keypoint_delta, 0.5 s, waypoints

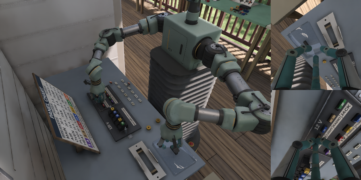R -231 847 793, 0 100 0, 85 0 52, 0, tips 0 -8 147, 6 4 146, -7 3 146. L 143 741 421, 0 100 0, -85 0 -53, 27, tips 0 22 147, 19 -11 147, -19 -11 147. Base. Camera 901, 0 69 72, 100 1 0

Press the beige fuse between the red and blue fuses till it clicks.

R499499503499501501499501501t500504497i496498498m504497498 L501500500503500501495500497t500500500i500500500m500500500 B500500500
